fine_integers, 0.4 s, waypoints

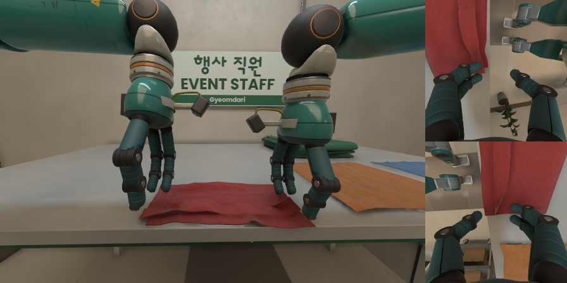R 403 -136 838, -2 0 -100, 100 0 -2, 49, tips 0 -34 145, 12 33 147, -12 32 147. L 375 88 867, -22 -1 -98, -98 0 22, 49, tips 0 34 146, 12 -33 147, -12 -33 147. Base. Head 0 9. Camera 187 0 960, 99 0 -15, 0 -100 0
40332,-13615,83846,-22103,-22134,133,4890,0,-3350,14549,1152,3258,14678,-1151,3242,14678,37489,8770,86673,21099,-20999,-2243,4950,0,3383,14598,1152,-3282,14683,-1152,-3271,14678,0,0,0,-5,1496

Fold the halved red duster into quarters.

40367,-13674,83030,-22190,-22222,-60,4656,0,-3151,14549,1152,3057,14678,-1151,3041,14678,37472,8767,86591,21093,-20994,-2261,5003,0,3414,14602,1151,-3234,14686,-1151,-3303,14681,-3,-15,0,-27,1504
